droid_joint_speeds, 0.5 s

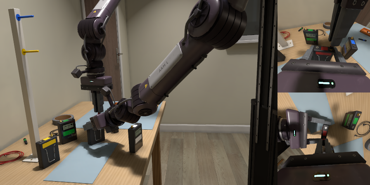R joints 80 21 -128 75 -47 0 -89, 487 -153 907, 1 0 -100, 83 -56 1, 8. L joints 23 0 -71 41 8 12 -150, 505 -141 854, 59 -70 -40, -76 -64 1, 65. Torso joints 946. Base. Camera 400 689 1145, -7 -97 -22, -99 9 -6

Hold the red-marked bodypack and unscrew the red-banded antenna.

[0.10, -0.07, -0.19, 0.03, 0.13, 0.09, -1.84, 1.00, 0.00, 0.00, 0.00, 0.00, 0.00, 0.00, 0.00, 0.50, 0.000, 0.000, 0.000, 0.000]
